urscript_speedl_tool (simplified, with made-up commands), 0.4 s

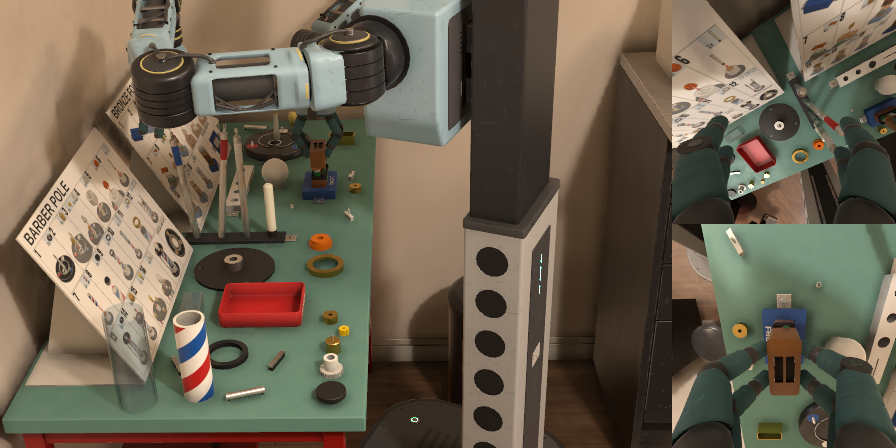R -78 809 1878, 0 100 0, -100 0 4, 26, tips 19 -20 130, 19 21 130, -19 21 130, -19 -21 130. L -320 624 1623, 0 100 0, 54 0 84, 112, tips 19 66 131, 19 -66 131, -19 -66 131, -19 66 131. Base. Camera 906, -2 47 88, 100 5 0

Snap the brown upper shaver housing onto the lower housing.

right: speedl(in_tool([0.000, 0.000, 0.018, 0.01, 0.00, 0.00]), a=5)
right: rq_move(231)
right: set_thumb([0.000, 0.000, 0.000])
right: set_index([0.000, 0.000, 0.000])
right: set_middle([0.000, 0.000, 0.000])
right: set_ring([0.000, 0.000, 0.000])
left: speedl(in_tool([0.000, 0.000, 0.000, 0.00, 0.00, 0.00]), a=5)
left: rq_move(0)
left: set_thumb([0.000, 0.000, 0.000])
left: set_index([0.000, 0.000, 0.000])
left: set_middle([0.000, 0.000, 0.000])
left: set_ring([0.000, 0.000, 0.000])
set_base([0.000, 0.000, 0.000])
